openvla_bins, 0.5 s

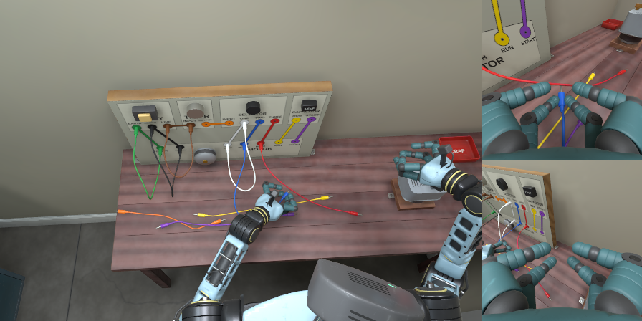R 430 -21 974, -49 -48 73, 84 -49 25, 25, tips 19 -21 109, 19 21 110, -19 17 131, -19 -16 131. L 145 106 1188, 61 -40 69, 74 60 -31, 25, tips 19 20 109, 19 -21 109, -19 -11 132, -19 11 133. Base. Camera 1996, 0 -46 -89

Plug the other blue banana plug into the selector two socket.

129 128 128 128 128 128 57 128 128 128 128 128 128 128 128 128 128 128 128 139 71 79 124 98 72 58 128 128 128 128 128 128 128 128 128 128 128 128 128 128 128
